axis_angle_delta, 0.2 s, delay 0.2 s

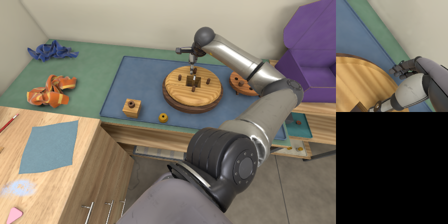R 393 -503 99, -8 15 -98, 65 -74 -17, 70, tips 12 -4 105, 18 77 107, 4 82 106, -10 85 103. Base. Head -45 61. Camera 96 -50 607, 34 -34 -87, -71 -70 0

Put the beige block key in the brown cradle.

position: 1.7 9.2 2.9; rotation: -0.82 -0.33 -0.46 3.5; gripper: 5.1; thumb: 0.1 1.1 -0.1; index: 0.0 -1.0 -0.2; middle: 0.0 -1.1 -0.1; ring: 0.0 -1.2 -0.1
base: 0.0 0.0 0.0
head: 0.1 0.0
